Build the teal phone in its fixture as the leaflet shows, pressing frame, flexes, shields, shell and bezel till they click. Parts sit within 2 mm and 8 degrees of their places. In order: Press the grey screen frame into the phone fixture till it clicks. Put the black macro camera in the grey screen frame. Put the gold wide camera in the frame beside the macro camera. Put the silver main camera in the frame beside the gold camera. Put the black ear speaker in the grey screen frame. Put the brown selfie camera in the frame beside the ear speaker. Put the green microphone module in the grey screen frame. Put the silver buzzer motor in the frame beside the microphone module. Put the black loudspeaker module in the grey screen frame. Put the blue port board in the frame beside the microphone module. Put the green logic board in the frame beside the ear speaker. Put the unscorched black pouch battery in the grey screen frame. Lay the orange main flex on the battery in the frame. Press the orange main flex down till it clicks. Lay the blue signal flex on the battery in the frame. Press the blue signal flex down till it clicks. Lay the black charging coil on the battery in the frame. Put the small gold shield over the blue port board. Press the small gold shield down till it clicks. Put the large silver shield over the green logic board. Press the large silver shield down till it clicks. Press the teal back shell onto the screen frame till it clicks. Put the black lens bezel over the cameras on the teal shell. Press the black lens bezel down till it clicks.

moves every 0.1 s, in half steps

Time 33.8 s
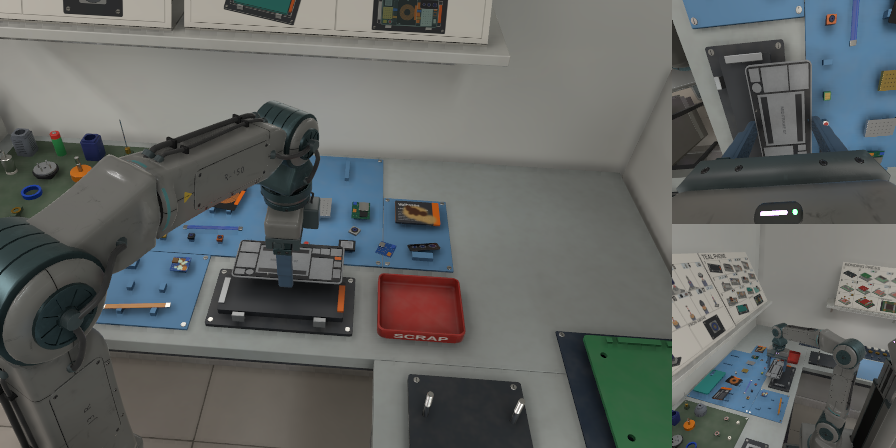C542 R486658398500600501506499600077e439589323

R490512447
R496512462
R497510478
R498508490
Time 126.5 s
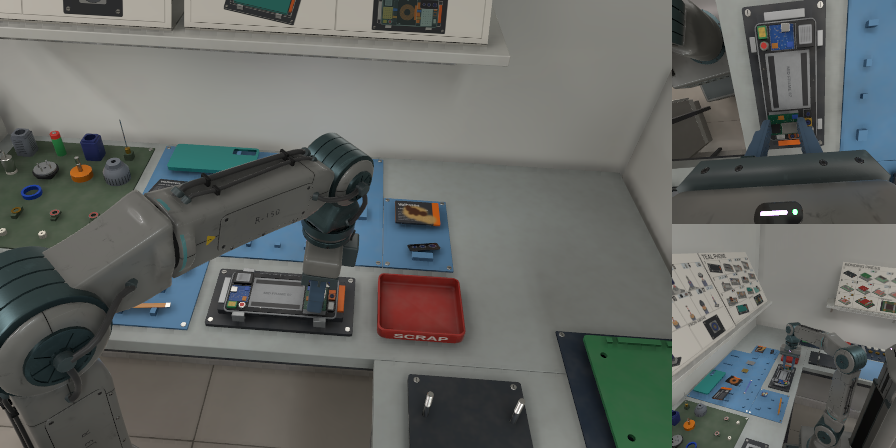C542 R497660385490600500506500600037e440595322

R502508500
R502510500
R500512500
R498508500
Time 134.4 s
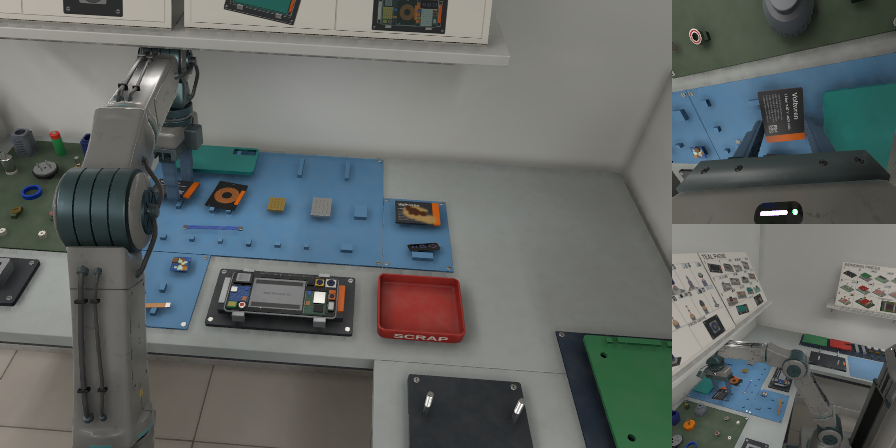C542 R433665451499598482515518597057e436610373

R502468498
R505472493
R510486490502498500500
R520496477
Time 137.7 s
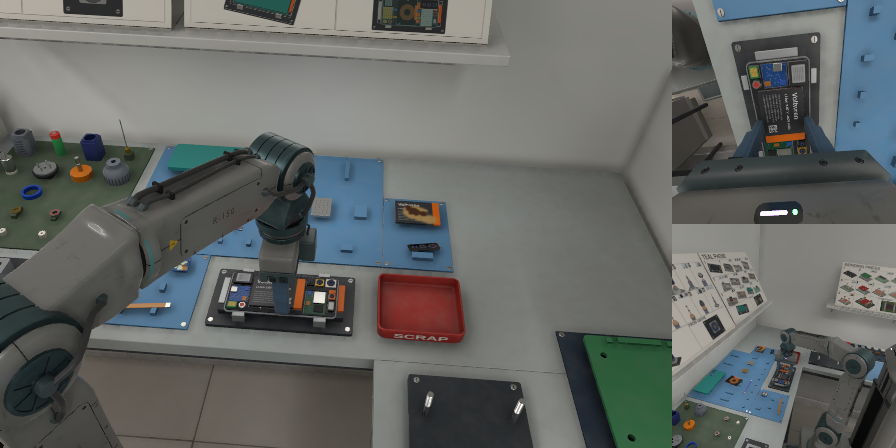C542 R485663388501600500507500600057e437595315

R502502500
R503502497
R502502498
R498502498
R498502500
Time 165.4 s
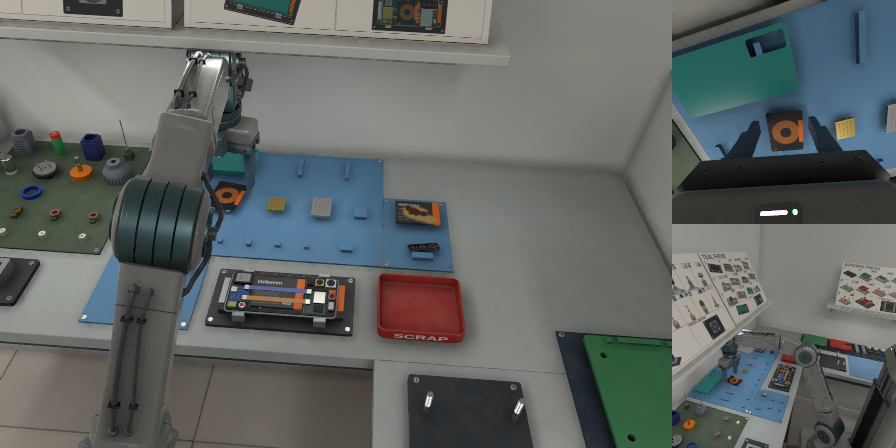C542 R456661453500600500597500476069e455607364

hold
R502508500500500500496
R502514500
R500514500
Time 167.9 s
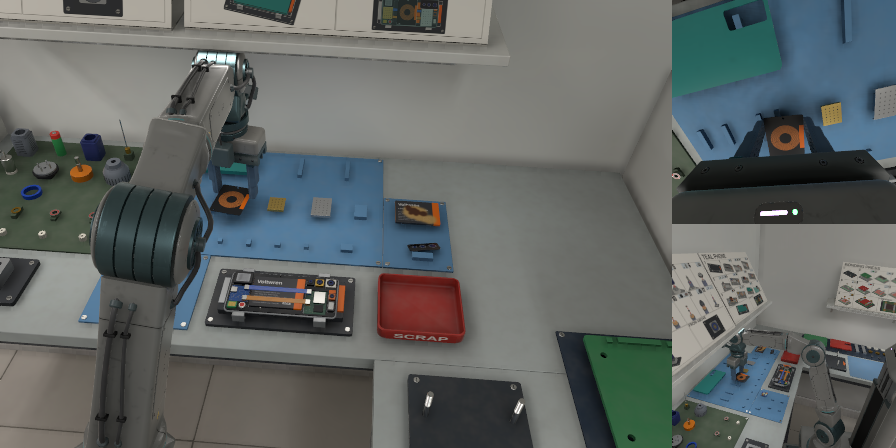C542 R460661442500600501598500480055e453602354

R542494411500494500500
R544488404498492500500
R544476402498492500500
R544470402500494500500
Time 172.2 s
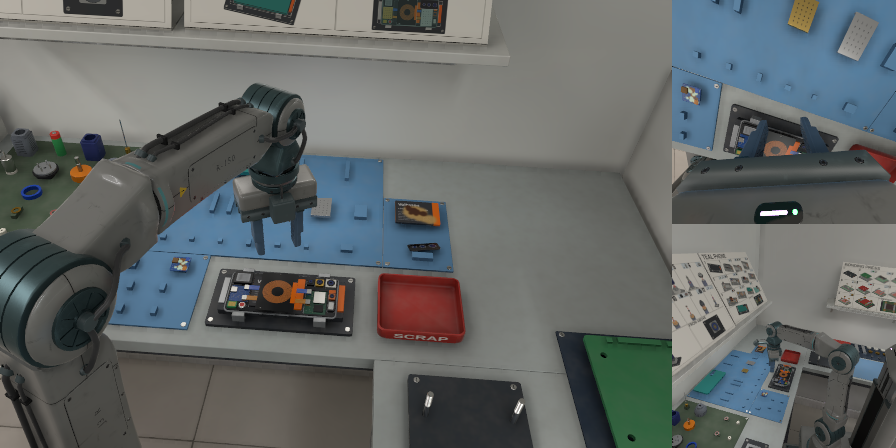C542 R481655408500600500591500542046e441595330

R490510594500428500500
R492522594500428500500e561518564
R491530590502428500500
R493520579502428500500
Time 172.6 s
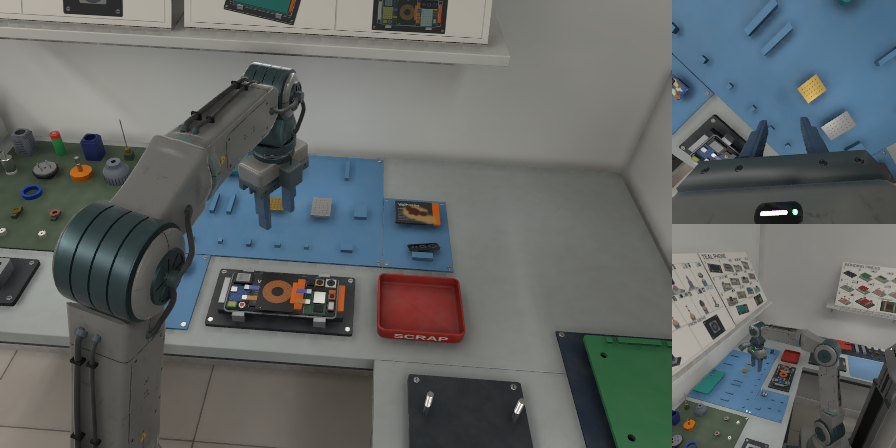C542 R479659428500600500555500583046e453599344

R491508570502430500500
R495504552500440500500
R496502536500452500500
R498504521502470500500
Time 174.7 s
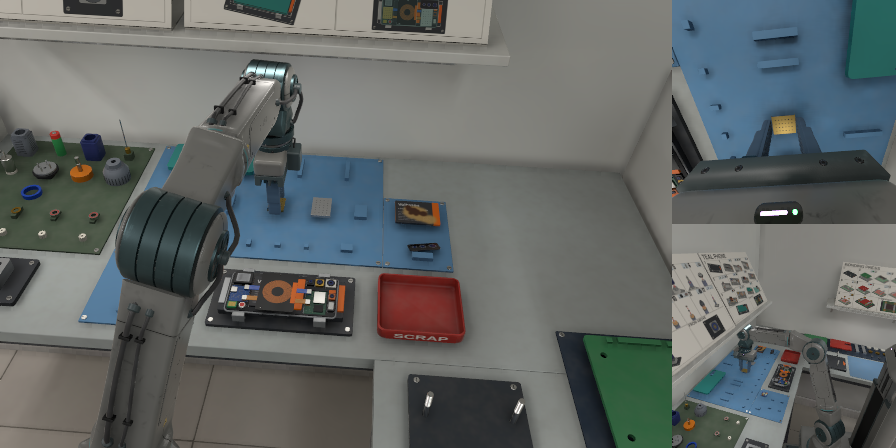C542 R478664441500600500506500600034e461604355

hold
hold
hold
R500488500
R500478498
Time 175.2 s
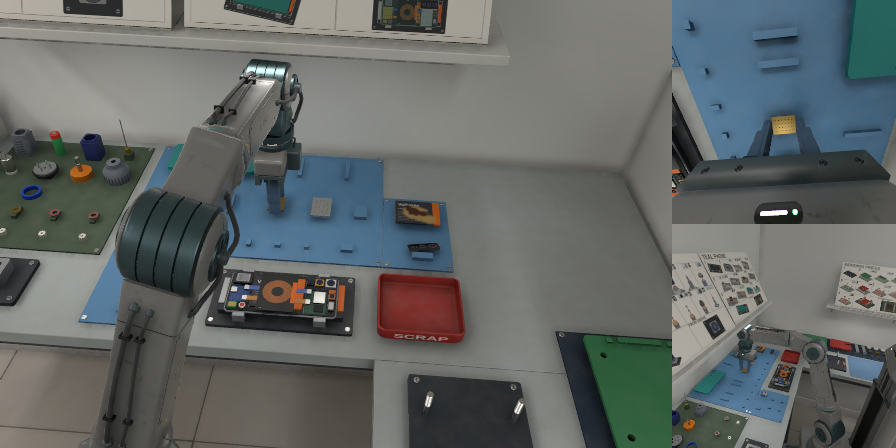C542 R478664441500600500506500600033e460604355

R499480494
R497488486
R494494473
R493496459
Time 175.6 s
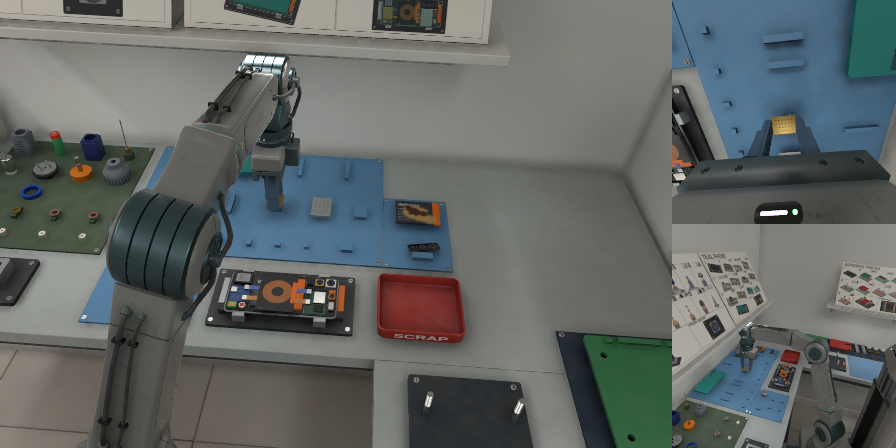C542 R477661438500600500506500600033e459602352

R491494441
R486490427
R484476418
R485466413
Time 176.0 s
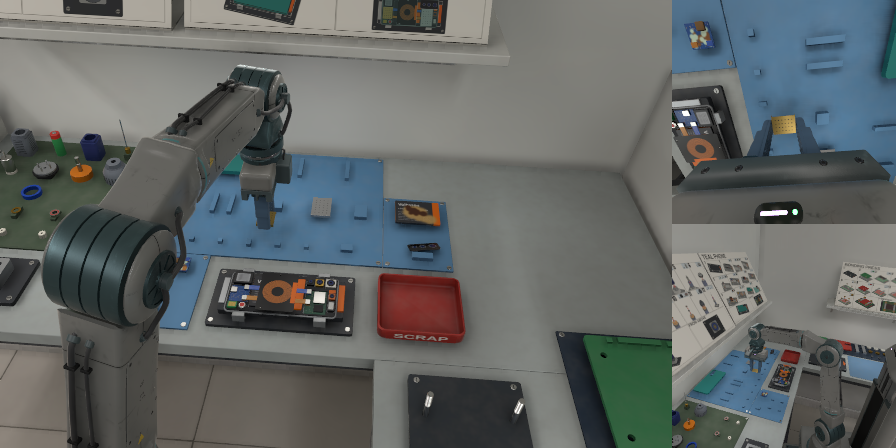C542 R474658424500600501506499600033e448597339

R484474411
R485490413
R485502415
R486508417
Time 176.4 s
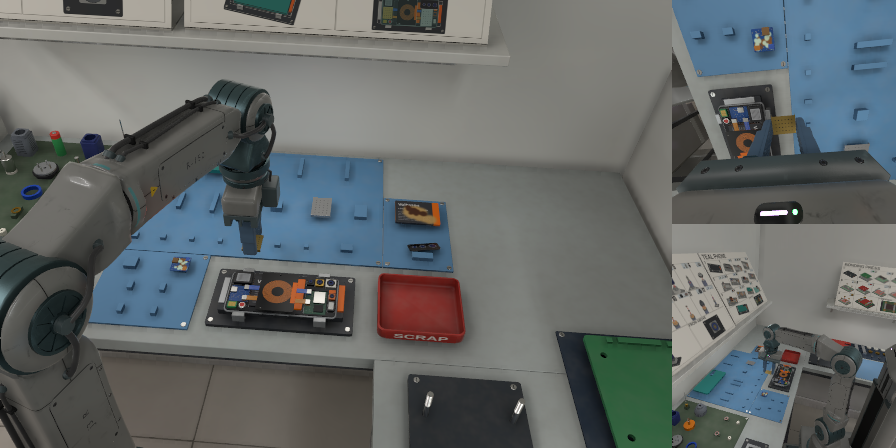C542 R472655407501600501506499600033e433595325

R488512427e434506459
R488514437
R492514453
R495514466498498500500
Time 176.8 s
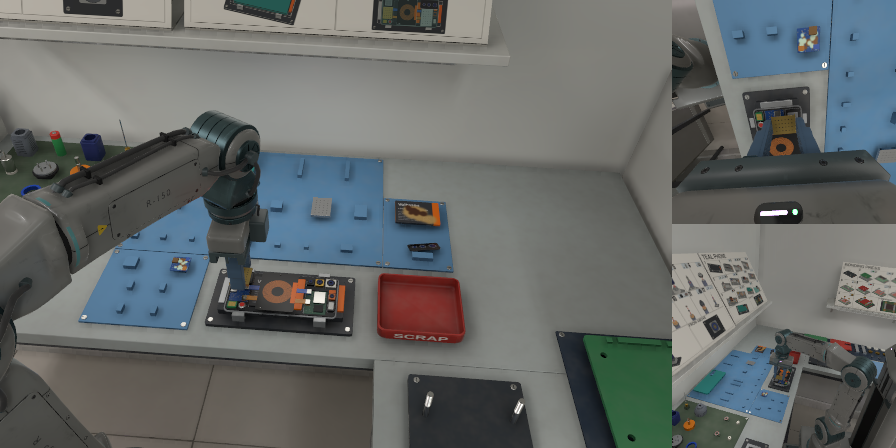C542 R469658391501600500506500600033e420596317

R498512482
R498510492
R499506496
hold
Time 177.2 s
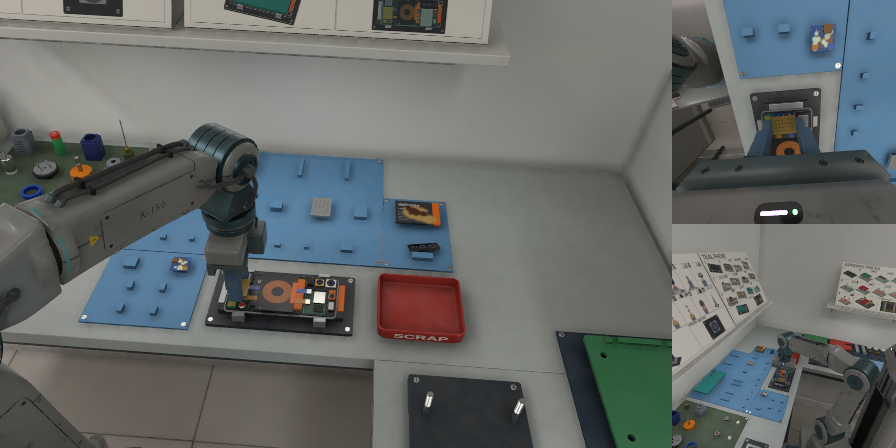C542 R468660388500600500506500600033e419597315

hold
hold
R500502500
R500504500
R500506500
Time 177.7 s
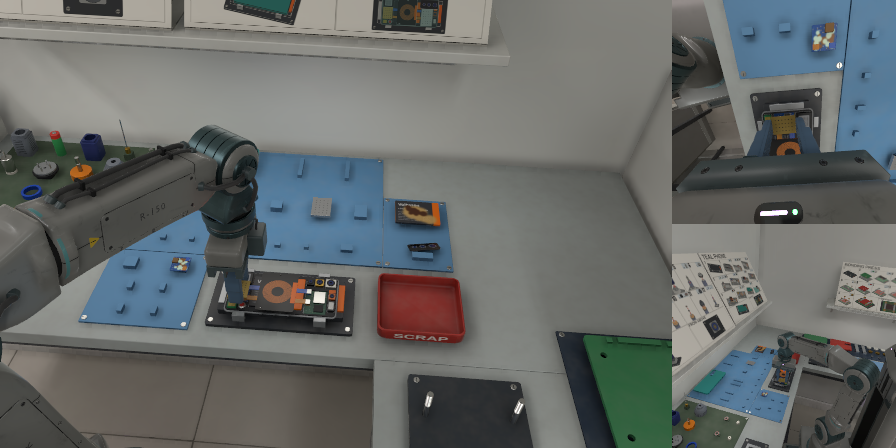C542 R468661388500600500506500600033e419597315

R500506500
R500506500
hold
R500502500
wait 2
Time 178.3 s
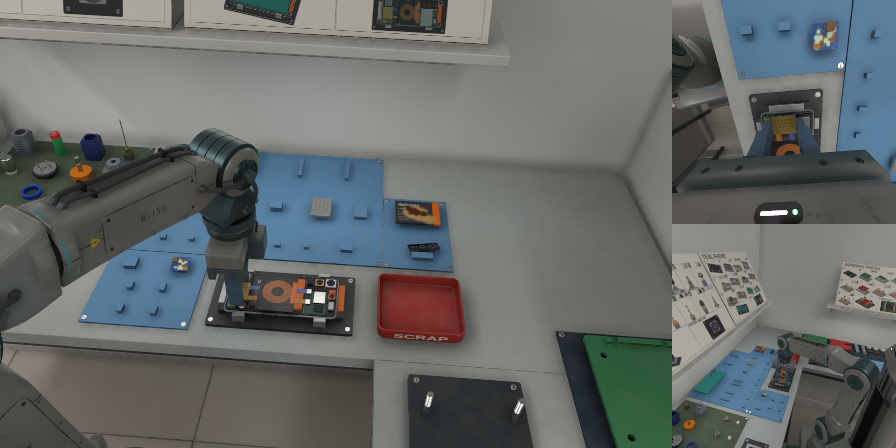C542 R468662388500600500506500600033e419597315

hold
hold
R502500500500500500510
R502500500500500500504
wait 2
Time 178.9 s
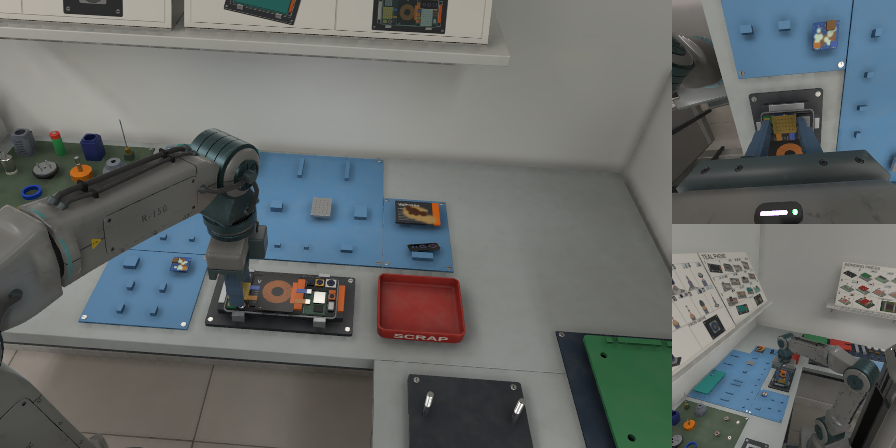C542 R468662388500600500506500600037e419597315

R500498500
R500490500
R500490500
hold
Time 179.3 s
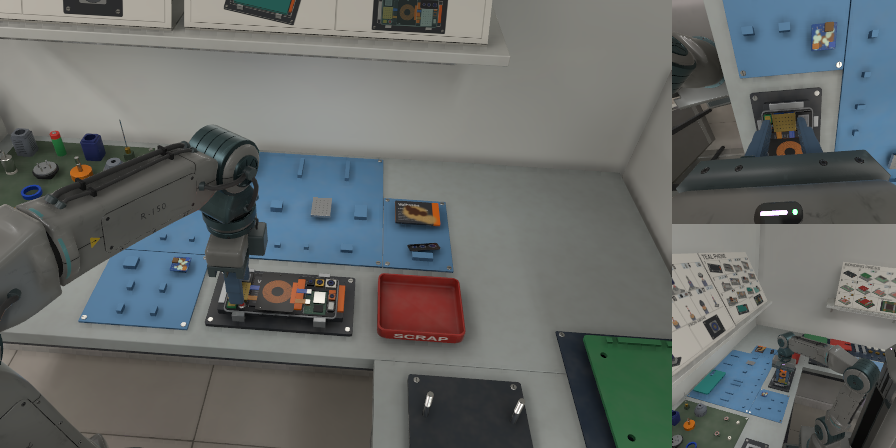C542 R468660388500600500506500600037e419597315

R500500500500502500500
R500500500500502500473
hold
hold
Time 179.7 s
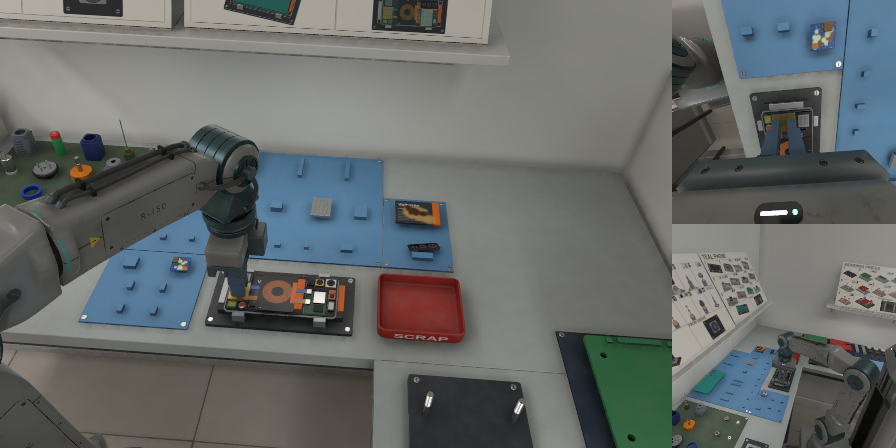C542 R468660388500600500507500600010e419597315

hold
R500502500
R500504500
R500508500
R500510500
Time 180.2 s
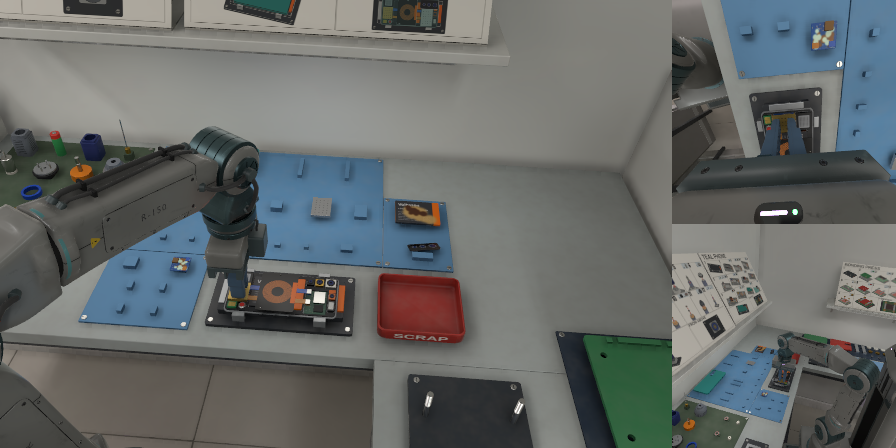C542 R468661388500600500507500600010e419597315

R500510500
R500514500
R500516500
R500516500
R500512500
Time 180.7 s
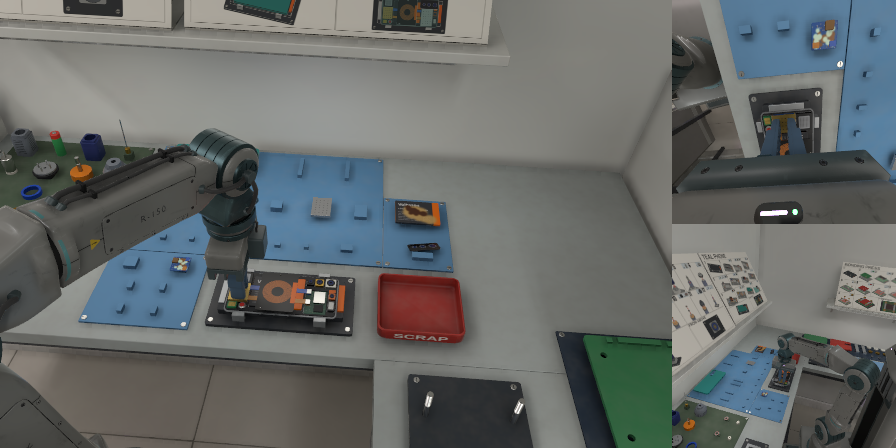C542 R468662388501600500507500600010e419597315

R500510500
R500504500
R500496500
R500494500
R500494500
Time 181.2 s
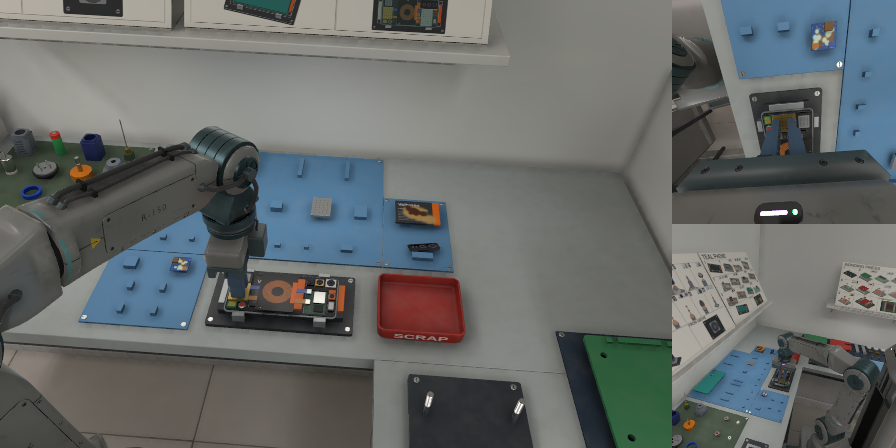C542 R468661388500600500507500600010e419597315

hold
hold
hold
R507490511500500500509
R514482528500500500517
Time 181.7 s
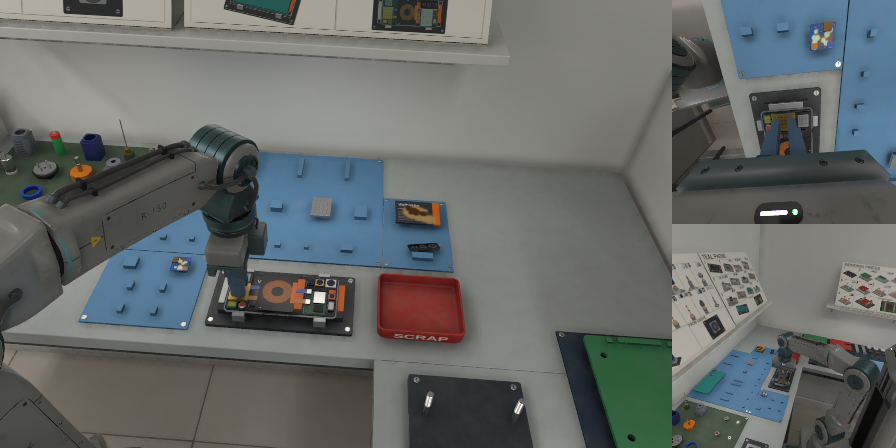C542 R469660389501600500507500600019e420597316

R527480547
R537480566500500500509
R546484580
R551492591500500500508
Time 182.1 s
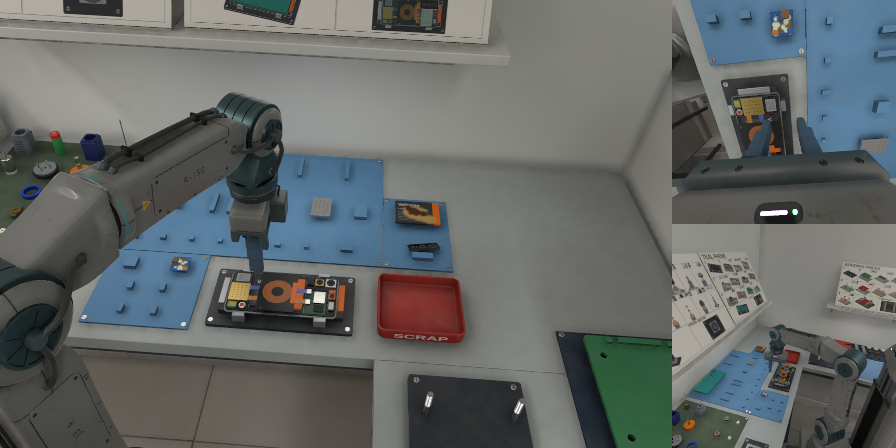C542 R476655402500600499506501600036e434595325

R554504595
R554514595502500500509
R553522593
R551526589502500500508
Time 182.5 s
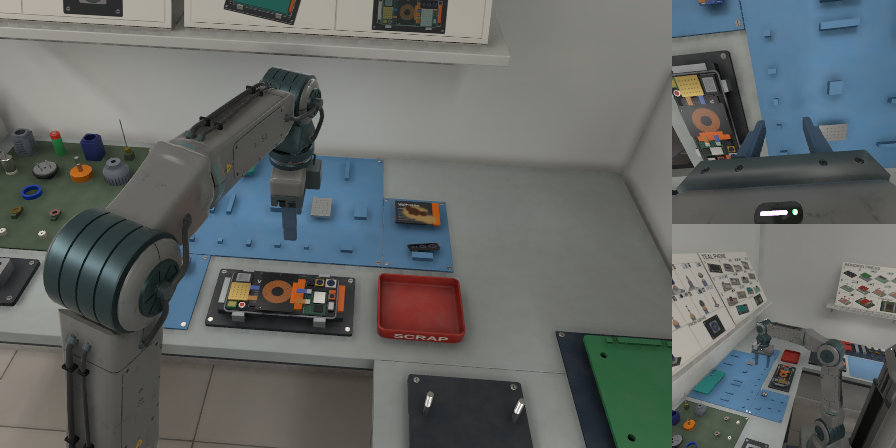C542 R488658422500600500507500600053e454598341

R544520578e572534566
R537508566
R530502551
R518502537
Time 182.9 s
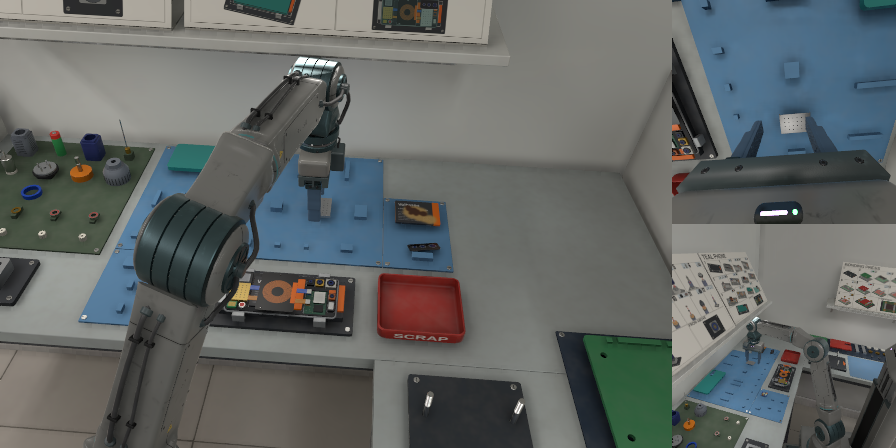C542 R496660437500600500507500600061e466605354

R513504520
R507508511
hold
hold
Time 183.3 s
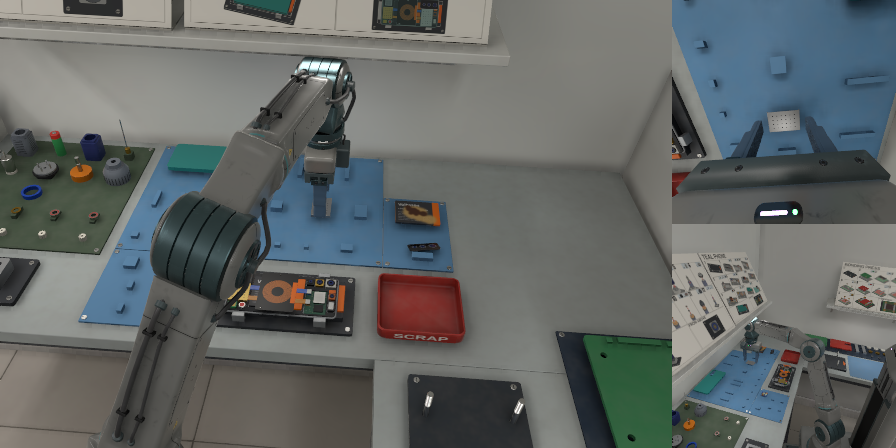C542 R498662440500600500507500600061e468607357

hold
R500506500500500500494
R500510500
R500512500
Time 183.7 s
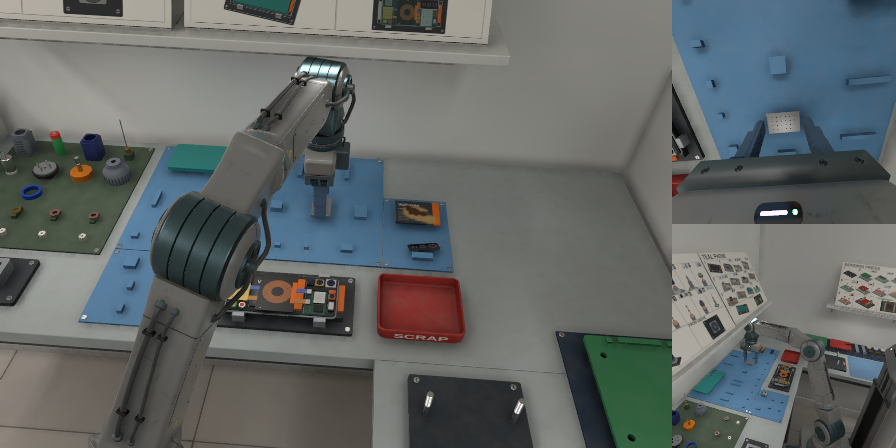C542 R498663440500600500507500600055e468607357

R500510500
R500508500
hold
hold
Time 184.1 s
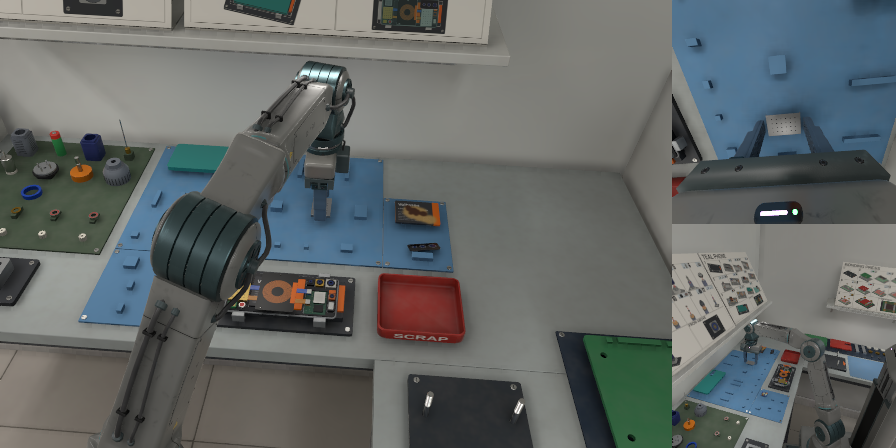C542 R498664440500600500507500600055e468607357

R500500500500500500495
hold
hold
hold
R500500500500500500494
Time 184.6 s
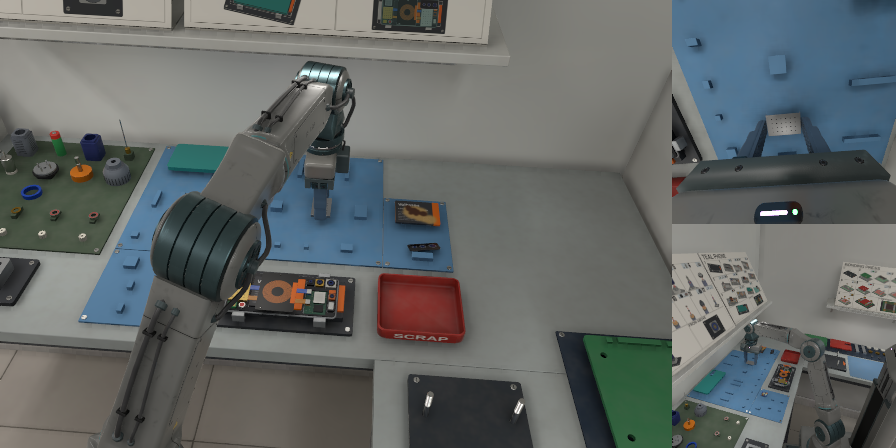C542 R498664440500600500507500600050e468607357

hold
hold
hold
R500490500
R500480498
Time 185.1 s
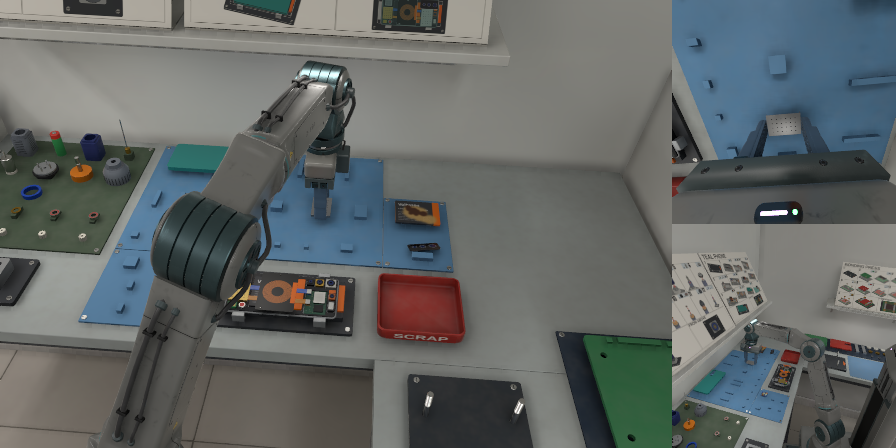C542 R498664440500600500507500600048e468607357

R499478494
R499484486
R500492471
R498496455
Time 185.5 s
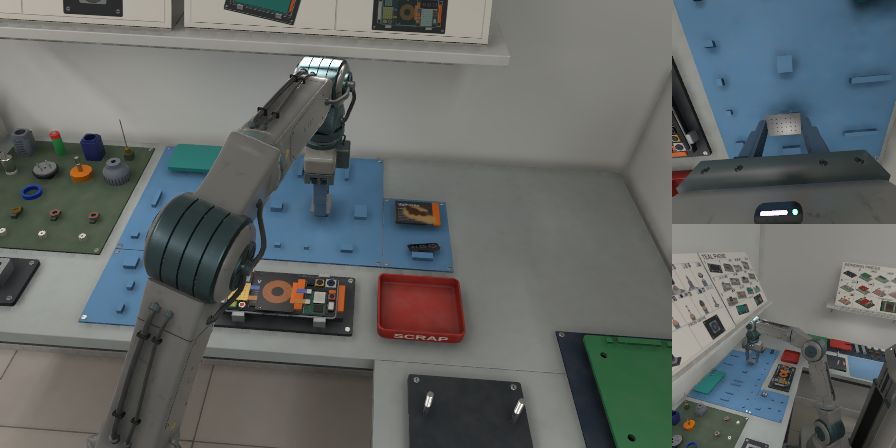C542 R497660437500600500507500600048e467606354

R499496439
R500492424
R499476414
R498466408
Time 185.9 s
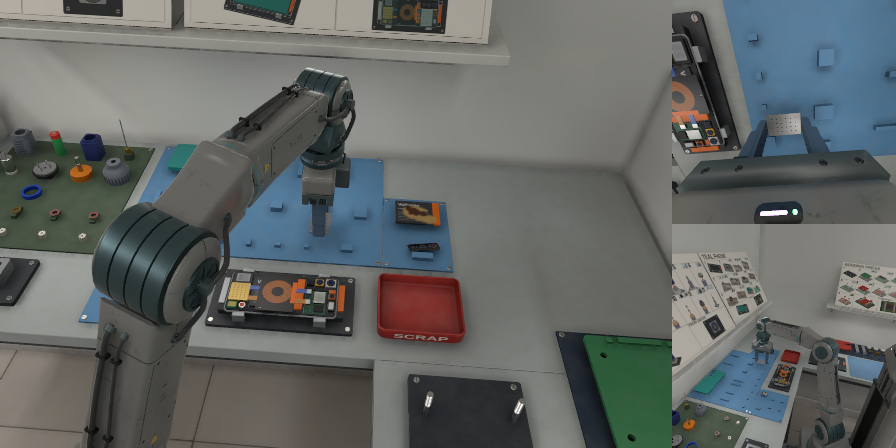C542 R497658422500600500507500600048e458599342

R498474406
R498492408
R497502411
R497508415
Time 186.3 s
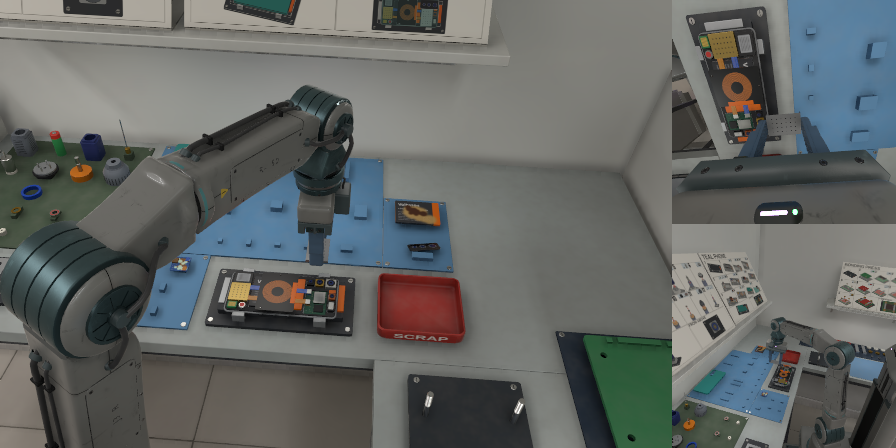C542 R497655402500600500507500600048e444596330

R498512425
R498514435
R499514451
R500514465
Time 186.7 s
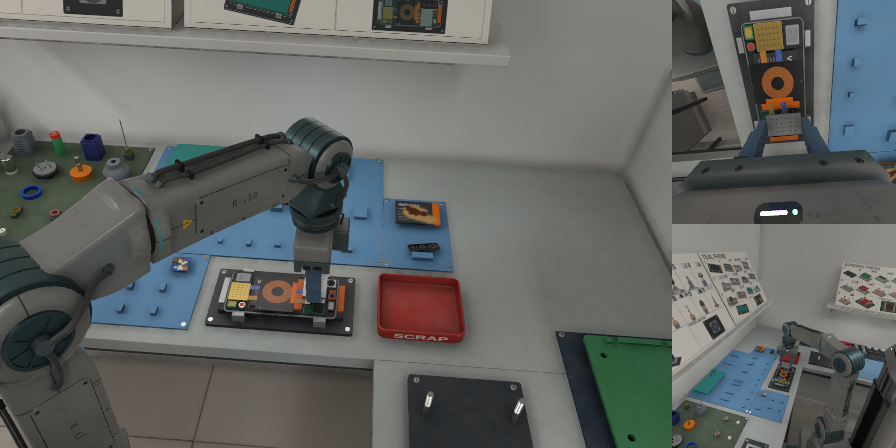C542 R497658387500600500507500600048e434595325

R502512481
R500510490
hold
hold
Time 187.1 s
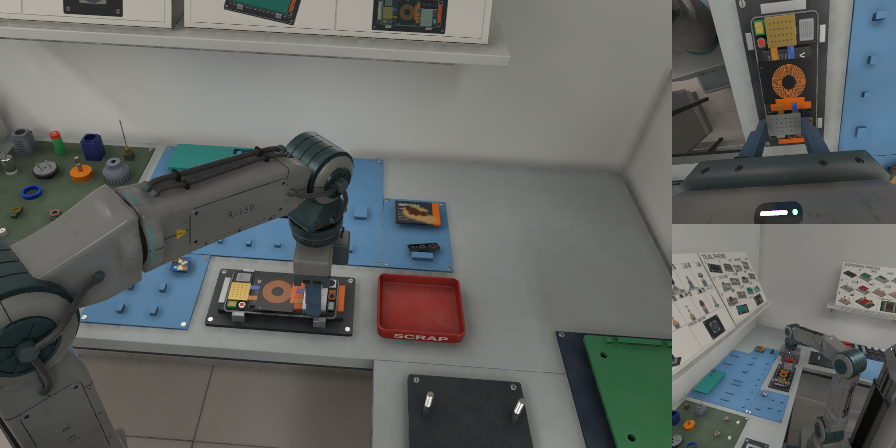C542 R497660385500600500507500600048e433595324

hold
R500502500
R500504500
R500506500
R500506500
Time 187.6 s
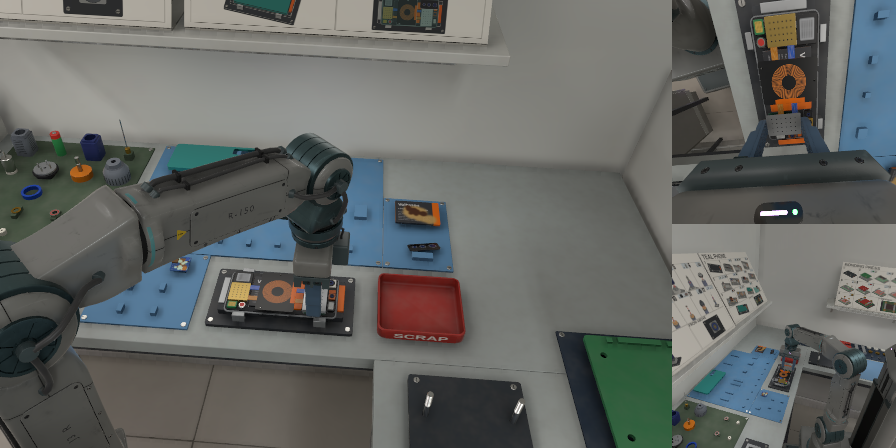C542 R497661385500600500507500600048e433595324

R500504500
R500504500
hold
hold
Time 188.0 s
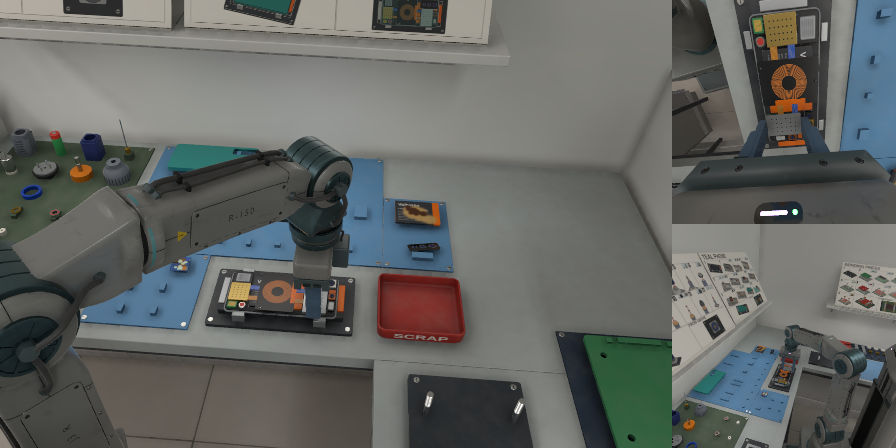C542 R497662385500600500507500600048e433595324

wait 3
R500500500500500500510
R500500500500500500504
hold
hold
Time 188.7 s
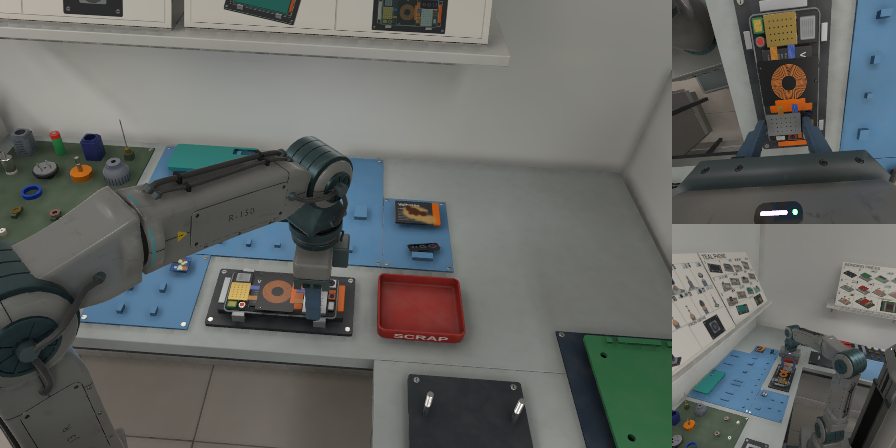C542 R497662385500600500507500600052e433595324

R500498500
R500492500
R500492500
hold
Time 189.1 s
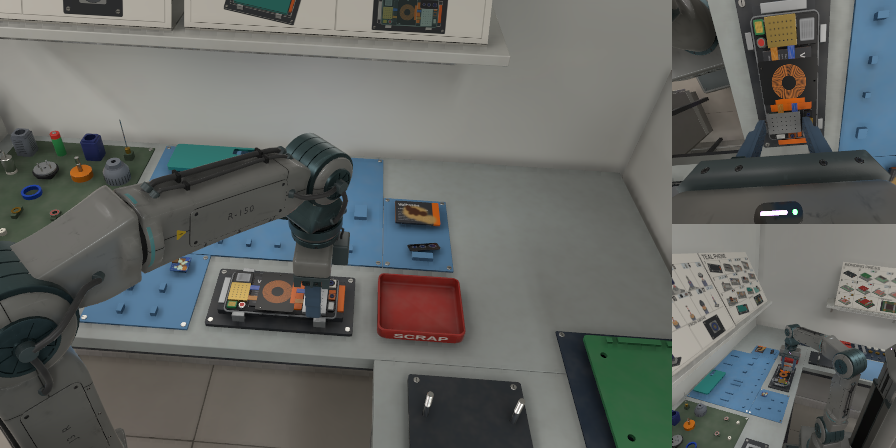C542 R497661385500600500507500600052e433595324

hold
R500500500500498500472
hold
R500500500500500500500
hold
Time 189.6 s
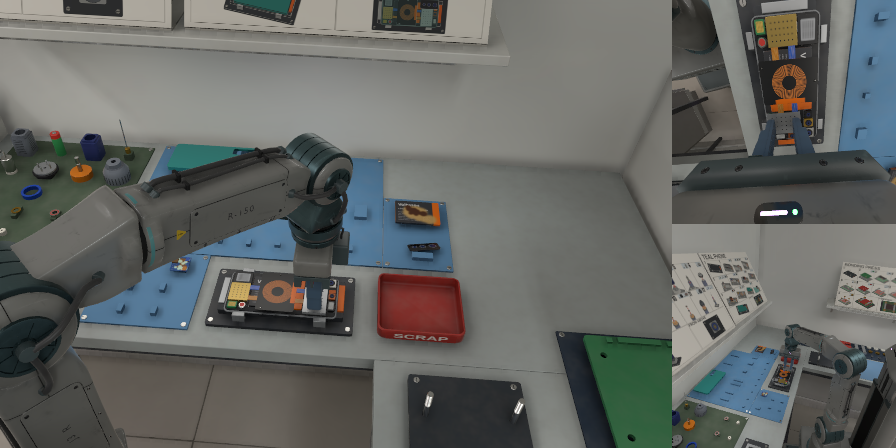C542 R497661385500600500506500600024e433595324

R500502500
R500504500
R500506500
R500510500
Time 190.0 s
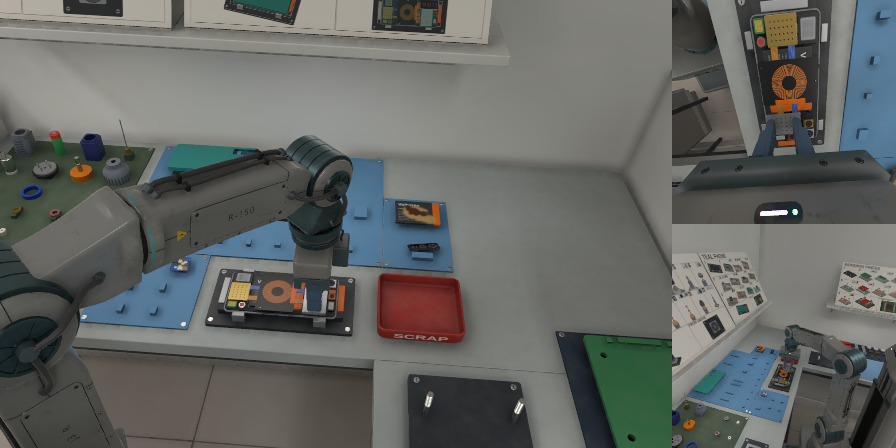C542 R497661385500600500506500600024e433595324

R500510500
R500516500
hold
R500516500
R500514498
R500510498
R500504498
R500498498
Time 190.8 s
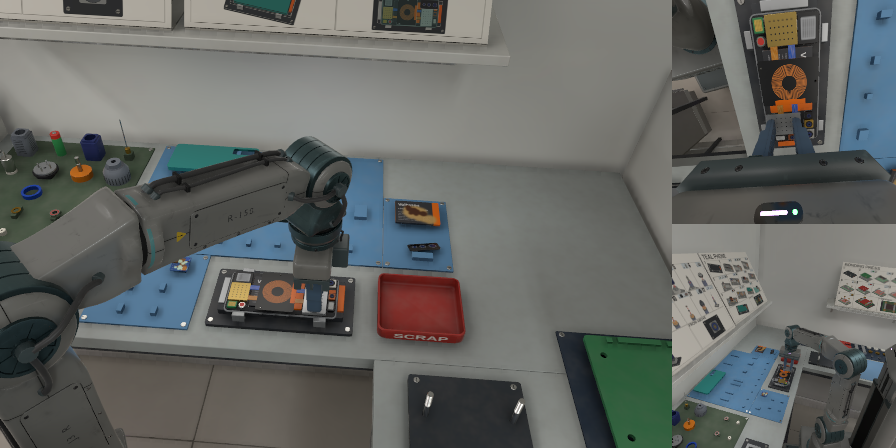C542 R497662385501600500506500600024e433595324

R500494498
R500494500
hold
hold
